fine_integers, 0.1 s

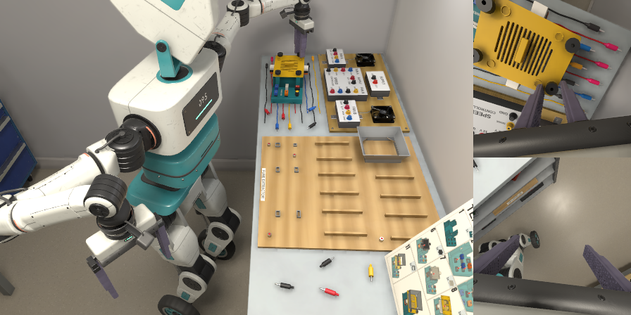R 219 -470 229, 0 0 -100, -40 -92 0, 128. L 202 786 104, 0 0 -100, -75 67 0, 33. Base. Camera 640 -770 993, -33 64 -69, 91 41 -6
21948,-46989,22921,-30734,6391,23,12800,20167,78623,10383,-12831,28633,-7,3328,0,0,0

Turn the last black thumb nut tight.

21934,-46989,22903,-30737,6391,25,12800,20145,78589,10369,-19306,24801,27,3328,-1,-2,1
